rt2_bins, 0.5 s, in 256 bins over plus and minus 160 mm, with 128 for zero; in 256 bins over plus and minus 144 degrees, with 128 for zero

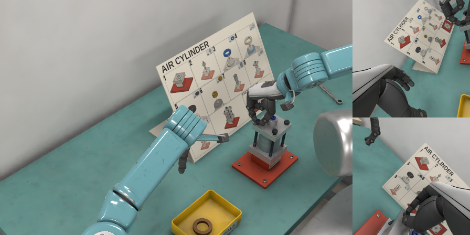R 534 -69 169, -1 0 -100, 96 28 -1, 1, tips 15 35 123, 16 58 125, 7 45 63. L 526 189 172, 0 0 -100, -96 28 0, 57, tips 15 -10 124, 21 -83 126, 4 -83 125. Base. Camera -159 616 1005, 64 -40 -66, -52 -85 0

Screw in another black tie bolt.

0 128 127 128 128 128 71 255 128 128 128 128 128 128 128 128 128 128 128 128 128 128 128 101 128 128 128 128 128 128 128 128 128 128 128 128
